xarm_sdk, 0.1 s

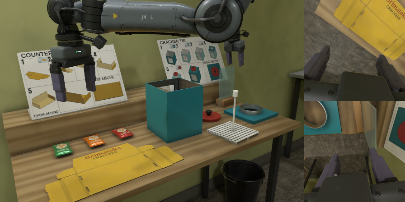R 356 -539 1067, -7 -20 -98, 95 -31 -1, 60. L 527 409 1134, 0 0 -100, 0 -100 0, 94. Base. Camera -4 863 1320, 51 -80 -31, -85 -53 -3
right.set_servo_cartesian([356.1, -538.5, 1066.5, -179.7, 12.5, 71.9])
right.set_gripper_position(543)
left.set_servo_cartesian([527.1, 409.0, 1133.6, -180.0, 0.0, 0.0])
left.set_gripper_position(850)
base.move(0.0, 0.0, 0.0)

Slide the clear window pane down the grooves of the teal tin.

right.set_servo_cartesian([357.6, -539.3, 1066.6, -180.0, 12.1, 71.8])
left.set_servo_cartesian([527.1, 408.9, 1133.7, -180.0, 0.0, 0.0])
base.move(0.1, 0.0, 0.0)
